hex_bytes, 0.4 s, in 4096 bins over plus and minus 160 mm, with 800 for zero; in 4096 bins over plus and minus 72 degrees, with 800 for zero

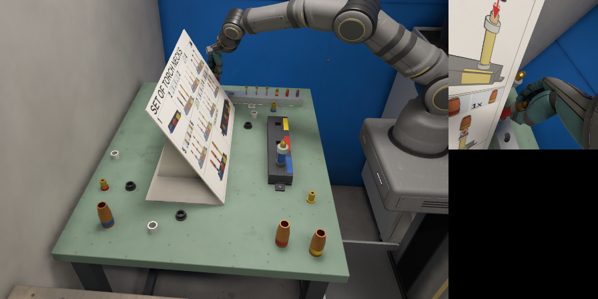R -27 518 1011, 0 100 0, -43 0 90, 21, tips 13 22 105, 20 55 106, 6 56 105. Base. Camera 627, 0 64 77, 100 0 0

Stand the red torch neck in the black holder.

7F8807769800800800F458148C67B17EA7B07D67F37B17D9800800800
